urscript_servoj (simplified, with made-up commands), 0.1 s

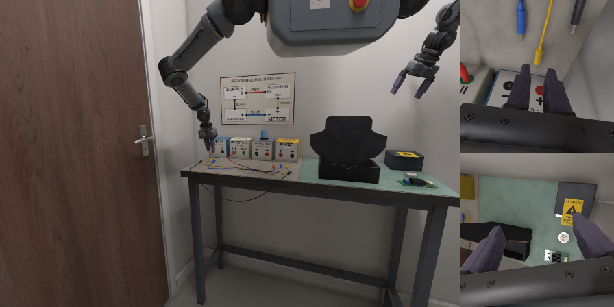R joints 39 124 -67 136 -31 7 -67, 288 -457 347, 37 20 -91, 1 -98 -21, 94. L joints 28 55 -48 75 -49 -20 68, 503 432 71, 29 -9 -95, 29 96 0, 22. Torso joints 714. Base. Camera -731 231 324, 97 7 -22, 7 -100 -3
right: servoj([0.6737, 2.1701, -1.1704, 2.3761, -0.5457, 0.1175, -1.1766])
right: rq_move(0)
left: servoj([0.4905, 0.9634, -0.8435, 1.3084, -0.8539, -0.3427, 1.1898])
left: rq_move(197)
set_torso([0.714])
set_base([0.000, 0.000, 0.0000])

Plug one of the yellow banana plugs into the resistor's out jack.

left: servoj([0.4957, 0.9291, -0.8561, 1.2505, -0.8284, -0.3350, 1.1541])
set_base([0.000, 0.000, -0.0005])
